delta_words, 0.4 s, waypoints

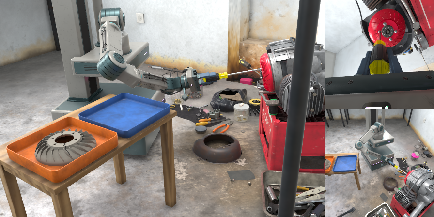R 207 554 1533, 98 -17 -11, 21 85 48, 31. Base. Camera 952, -2 42 91, 100 6 0

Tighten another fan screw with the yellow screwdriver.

R right 0 tipaway 2 close 10 B500500500
